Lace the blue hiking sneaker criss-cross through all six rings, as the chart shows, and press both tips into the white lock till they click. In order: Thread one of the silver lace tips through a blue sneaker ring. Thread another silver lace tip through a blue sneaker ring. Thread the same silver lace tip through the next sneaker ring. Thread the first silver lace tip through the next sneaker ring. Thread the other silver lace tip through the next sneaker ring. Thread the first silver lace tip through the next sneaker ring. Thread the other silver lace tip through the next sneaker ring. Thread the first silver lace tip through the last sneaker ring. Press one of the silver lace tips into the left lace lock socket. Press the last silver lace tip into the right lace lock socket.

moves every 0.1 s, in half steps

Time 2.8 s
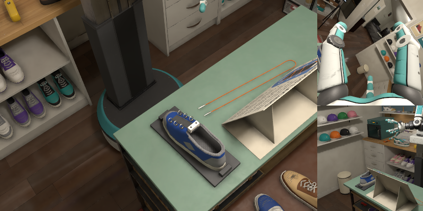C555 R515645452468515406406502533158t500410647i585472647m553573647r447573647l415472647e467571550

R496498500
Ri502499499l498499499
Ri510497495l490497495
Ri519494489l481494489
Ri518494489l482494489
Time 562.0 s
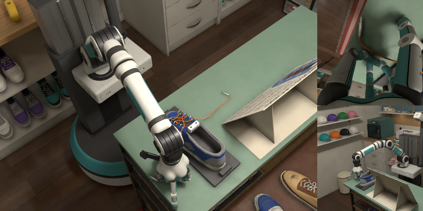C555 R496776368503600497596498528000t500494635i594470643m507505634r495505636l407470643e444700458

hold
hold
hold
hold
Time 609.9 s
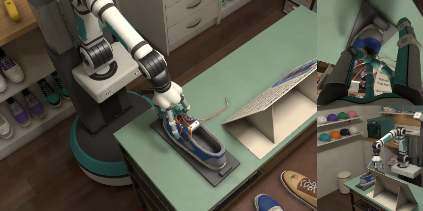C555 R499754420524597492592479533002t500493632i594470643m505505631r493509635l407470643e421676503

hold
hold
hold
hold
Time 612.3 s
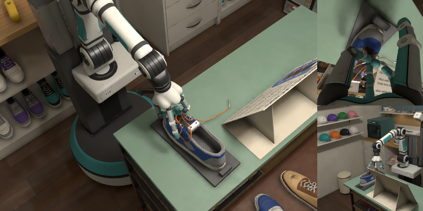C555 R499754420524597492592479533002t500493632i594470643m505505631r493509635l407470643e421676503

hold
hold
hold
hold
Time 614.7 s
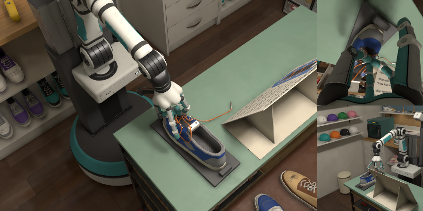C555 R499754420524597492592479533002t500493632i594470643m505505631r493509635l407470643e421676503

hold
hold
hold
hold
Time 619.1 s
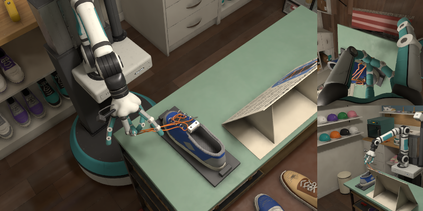C555 R465748398523587455512543589002t500493632i594470643m505505631r492509635l407470643e412676518

hold
hold
hold
hold
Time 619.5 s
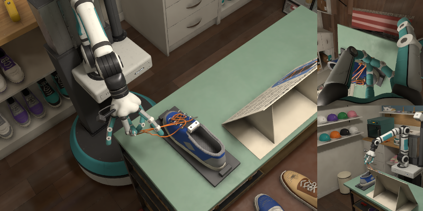C555 R465748398523587455512543589002t500493632i594470643m505505631r492509635l407470643e412676518

hold
hold
hold
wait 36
R498494500500500502500
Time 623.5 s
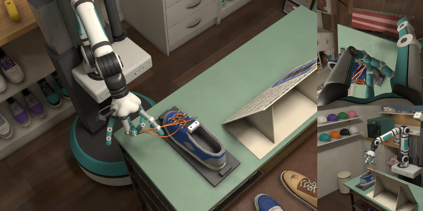C555 R465748398523587455512543590002t500493632i594470643m505505631r492509635l407470643e412676518

R500488500498498504500
R504480500496496508500
R506472500495496512500
R508468498495496512500
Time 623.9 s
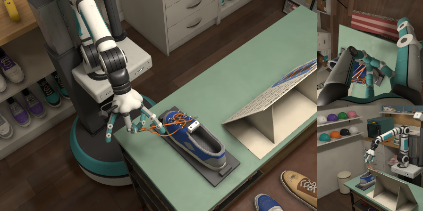C555 R465744398518587454507546589002t500493632i594470643m505505631r493509635l407470643e411676518

R510470495497494512500
R512474491497492512500
R513476485495490510500
R515480481494490508500
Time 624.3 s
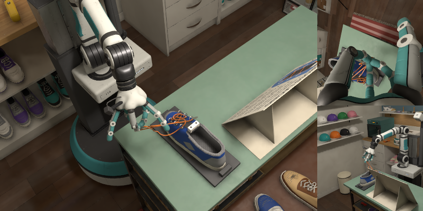C555 R469737395513586451496549587002t500493632i594470643m505505631r493509635l407470643e412676516

R517480481496492508500
R517482481496492508500
R517484481496490506500
R519484481496490506500
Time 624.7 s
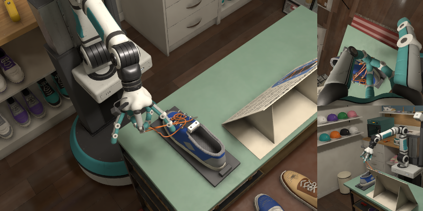C555 R473733391512586450487551585002t500493632i594470643m505505631r493509635l407470643e415676511

R521486481496490506500
R521488481496490506500
R521490481498490506500
R521490481498490506500
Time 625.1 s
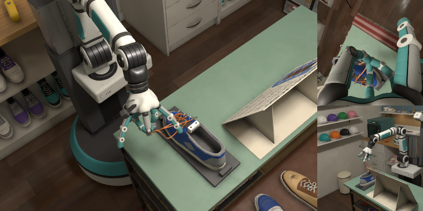C555 R478731387511586450478552583002t500493632i594470643m505505631r493509635l407470643e418676506

R521490481496492506500
R515492487496494504500
R508494492498496502500
R502496496
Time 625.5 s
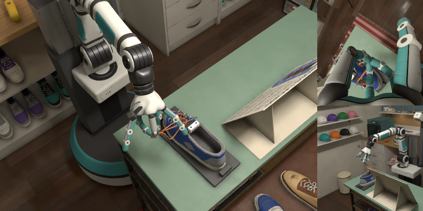C555 R481730384510585448473552581002t500493632i594470643m505505631r492509635l407470643e420676502

hold
hold
hold
hold
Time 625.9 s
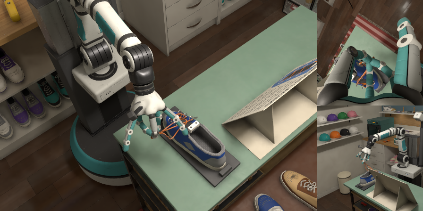C555 R482730384510585448473552581002t500493632i594470643m505505631r492509635l407470643e420676502

hold
hold
hold
hold
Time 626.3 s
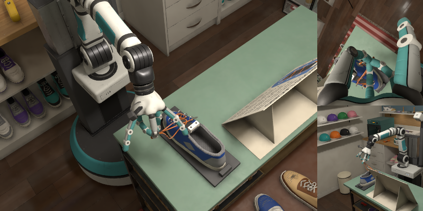C555 R482730384510585448473552581002t500493632i594470643m505505631r492509635l407470643e420676502

hold
hold
hold
hold
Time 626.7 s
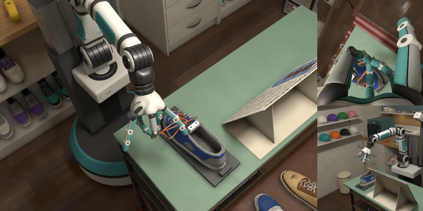C555 R482730384510585448473552581002t500493632i594470643m505505631r492509635l407470643e420676502

hold
hold
hold
hold
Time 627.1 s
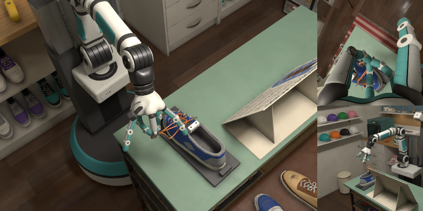C555 R482730384510585448473552581002t500493632i594470643m505505631r492509635l407470643e420676502

hold
hold
hold
hold
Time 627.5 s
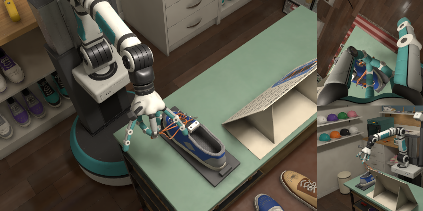C555 R482730384510585448473552581002t500493632i594470643m505505631r492509635l407470643e420676502

hold
hold
hold
R502496498500498500500
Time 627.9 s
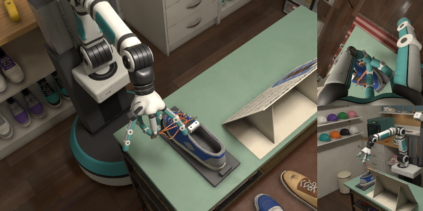C555 R482730384510585448473552581002t500493632i594470643m505505631r492509635l407470643e420676502

R508494496500496500500
R514494493500494502500
R520492491500492504500
R524492491500492504500
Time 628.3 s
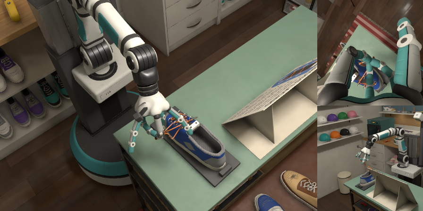C555 R486729382511585449468551580002t500493632i594470643m505505631r492509635l407470643e422677499

R525492489500492502500
R525490489500490502500
R528492491500490502500
R530492492498492502500
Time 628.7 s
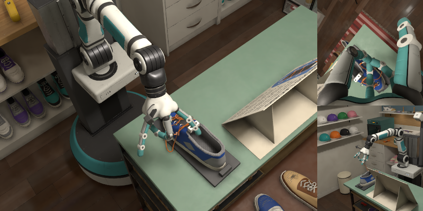C555 R491727380513586450462551577002t500493632i594470643m505505631r493509635l407470643e426678495

R528494495498494502500
R526494495500494502500
R524494495500494502500
R518496497500494500500
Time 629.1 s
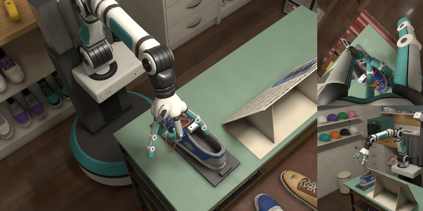C555 R499726378513586451457550575002t500493632i594470643m505505631r493509635l407470643e429679491

R512498499
R504496500
hold
R496498500500500500500
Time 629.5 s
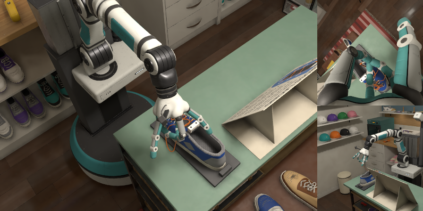C555 R500726378514586451456550575002t500493632i594470643m505505631r493509635l407470643e430680490

hold
hold
R498498500
hold
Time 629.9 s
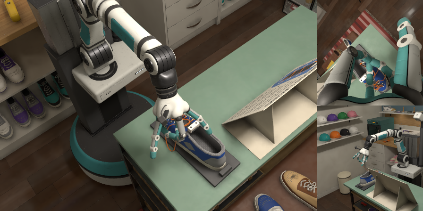C555 R500726378514586451456550575002t500493632i594470643m505505631r493509635l407470643e430680490

hold
hold
hold
hold
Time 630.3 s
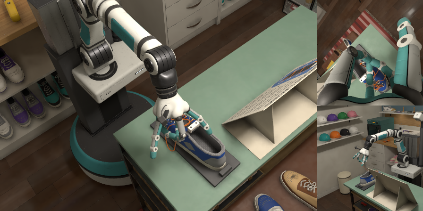C555 R500726378514586451456550575002t500493632i594470643m505505631r493509635l407470643e430680490

hold
hold
hold
hold
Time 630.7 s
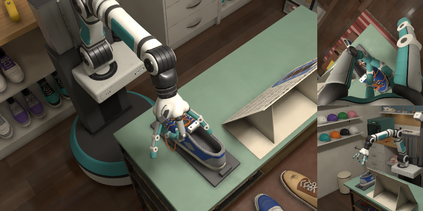C555 R500726378514586451456550575002t500493632i594470643m505505631r493509635l407470643e430680490

hold
hold
hold
hold
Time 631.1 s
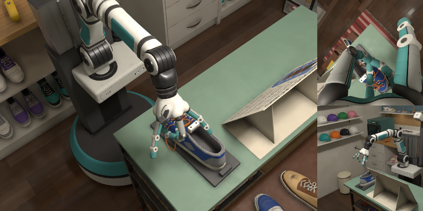C555 R500726378514586451456550575002t500493632i594470643m505505631r493509635l407470643e430680490

hold
hold
R488502501502502498500
R474504501504506494500
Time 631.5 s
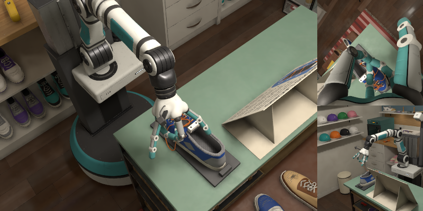C555 R498727378514586451458550576002t500493632i594470643m505505631r493509635l407470643e430680490

R456508502505512490500
R444512503507516486500
R440516501509518484500
R440516503511518485500
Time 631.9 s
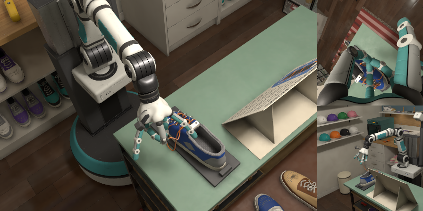C555 R487730378518587455473549583002t500493632i594470643m505505631r493509635l407470643e425678494

R438516503511520485500
R436516505509520486500
R439518513507520486500
R441520521505520488500
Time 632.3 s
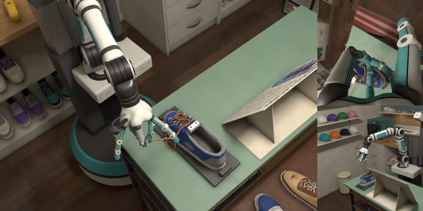C555 R474735381521588457492545589002t500493632i594470643m505505631r493509635l407470643e420677499

R447520529504520492500
R454520532502518492500
R456520534500518492500
R456522534502518494500
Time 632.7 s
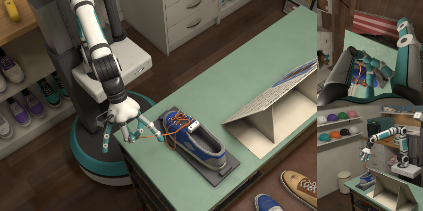C555 R464739388521587455508544589002t500493632i594470643m505505631r493509635l407470643e415676509

R465516528502514496500
R477510517500510496500
R488504509
hold
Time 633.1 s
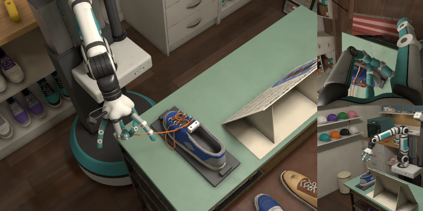C555 R459741391520586454514544589002t500493632i594470643m505505631r493509635l407470643e413676515

Rt500502499r505494494
hold
R498500500
hold
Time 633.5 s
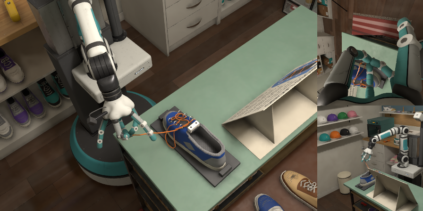C555 R459742391520586454514544589002t500493632i594470643m505505631r493509635l407470643e413676515

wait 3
R500500498
hold
hold
R498498500
hold
R496504496502502500500
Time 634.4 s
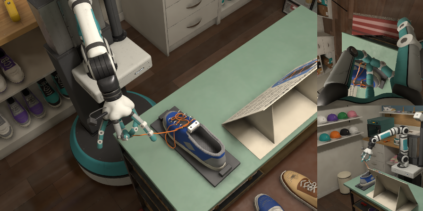C555 R459742391520586454514544589002t500493632i594470643m505505631r493509635l407470643e413676515

R493512488504504502500
R489526477508506502500
R484542465514510501500
R488552465516512503500
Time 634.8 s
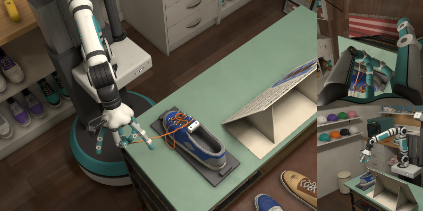C555 R457748386517590459518538591002t500493632i594470643m505505631r493509635l407470643e416676507

R501556474516510503500
R511560487516508503500
R522566497518508503500
R528566505516510503500
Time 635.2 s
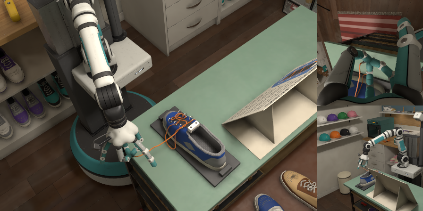C555 R460762382512595471524526594002t500493632i594470643m505505631r493509635l407470643e420677494

R530558508512510505500
R533546514509506510500
R537532518505506514500
R539522522501504514500
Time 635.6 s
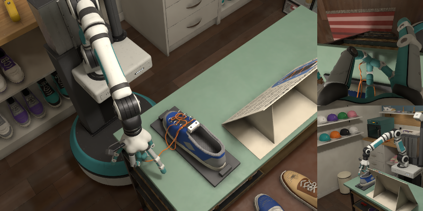C555 R466772385505597477528521594002t500493632i594470643m505505631r493509635l407470643e425680488

R535518522499502514500
R523518517501502512500
R514518509500502506500
R506514504
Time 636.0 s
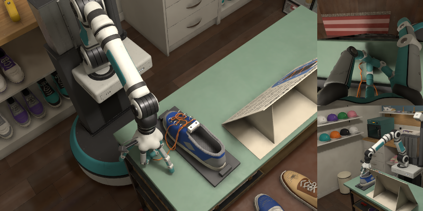C555 R473777389495597477528524593002t500493632i594470643m505505631r493509635l407470643e429681486

R500510502
R498506502500500500500
hold
Rt500502499m499500500r502497498
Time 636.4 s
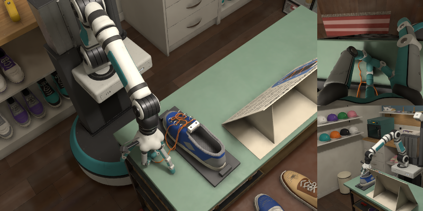C555 R473778389494597477528524593002t500492633i594470643m505505630r493509635l407470643e429681486

Rt500501500m500500501r500500501
Rt500499500m500501500r500501500
Rm501501500r499501500
Rt500498500m501502500r499502500
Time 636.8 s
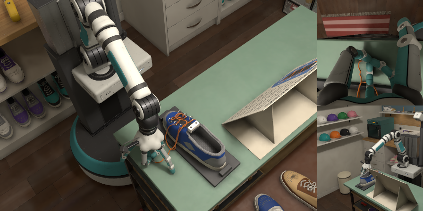C555 R473779389495597477528524593002t500491633i594470643m505505630r493508634l407470643e429681486

hold
Rt500495500i501500499m503506502r496506501l499500499
Rt500494500i510497494m503507502r496507500l490497494
Ri513496492r496507500l488496493
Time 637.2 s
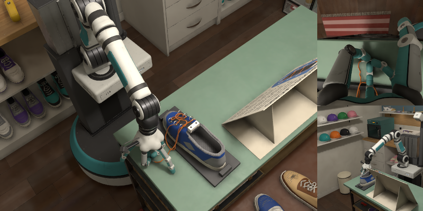C555 R473779389494597477528524593010t500487633i596469642m507509631r491511633l405469642e429681485

Ri512496491m502505502r498506500l485495490
Ri508497493m502503502l489496492
Ri507497494m502503503l492497494
Ri506498495
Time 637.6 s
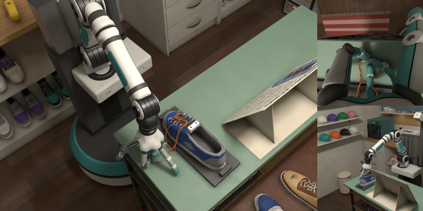C555 R473779389494597477528524593017t500484633i607465634m509512631r489515632l390464632e429681485

Rm502503503r500501501
Rl498499498
Ri501499498m502504503r500500501
Ri502499498r501499501
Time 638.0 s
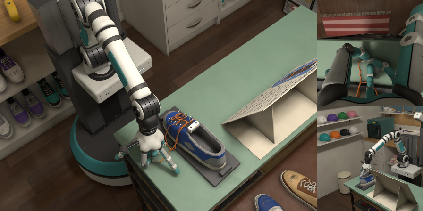C555 R473779389494597477528524593017t500484633i611464631m509512632r489516632l388463630e429681486

Ri503499497l499500499
Rr501499501
Ri502500498m502503503r501499501
R498492500
